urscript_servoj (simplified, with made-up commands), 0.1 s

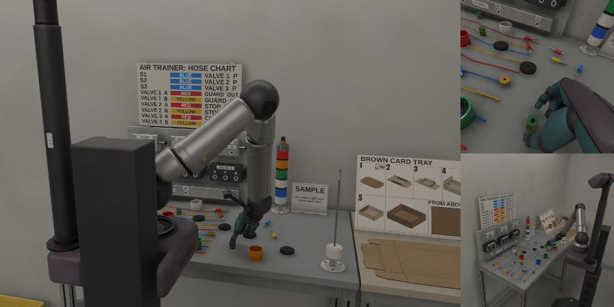R joints 64 52 24 117 79 24 -118, 433 -136 38, 0 43 -91, 100 1 0, 27, tips 15 17 124, 15 74 125, 6 44 74, -10 40 66, -22 39 59. Torso joints 762. Base. Camera -793 -395 641, 95 21 -24, 22 -98 1
servoj([1.1162, 0.9140, 0.4237, 2.0338, 1.3783, 0.4234, -2.0574])
rq_move(184)
set_thumb([0.015, 0.017, 0.124])
set_index([0.015, 0.074, 0.125])
set_middle([0.006, 0.044, 0.074])
set_ring([-0.010, 0.040, 0.066])
set_little([-0.022, 0.039, 0.059])
set_torso([0.762])
set_base([0.000, 0.000, 0.0000])

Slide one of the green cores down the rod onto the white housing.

servoj([1.1255, 0.9579, 0.4320, 2.0199, 1.4065, 0.4050, -2.1104])
rq_move(197)
set_thumb([0.016, 0.021, 0.124])
set_index([0.015, 0.070, 0.125])
set_little([-0.021, 0.039, 0.059])
set_base([0.000, 0.000, 0.0001])
